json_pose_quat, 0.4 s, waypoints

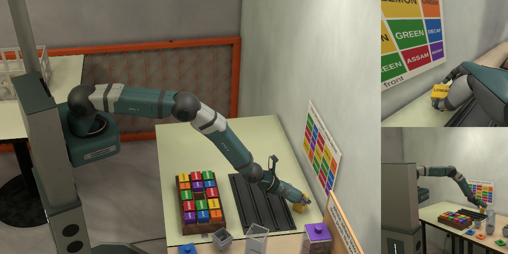R 711 -409 68, 69 15 -70, 20 -98 0, 31, tips 15 15 125, 15 79 125, 6 43 74. Base. Camera -216 -1348 1356, 36 71 -60, 89 -46 -2
{"arm": {"position": [0.711, -0.409, 0.068], "rotation": [0.041, -0.918, -0.094, -0.382], "gripper": 0.031, "thumb": [0.015, 0.015, 0.125], "index": [0.015, 0.079, 0.125], "middle": [0.006, 0.043, 0.074]}, "base": [0.000, 0.000, 0.000]}

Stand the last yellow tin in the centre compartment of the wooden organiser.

{"arm": {"position": [0.711, -0.409, 0.063], "rotation": [0.040, -0.917, -0.095, -0.385], "gripper": 0.028, "thumb": [0.015, 0.019, 0.124], "index": [0.015, 0.076, 0.125], "middle": [0.007, 0.043, 0.074]}}
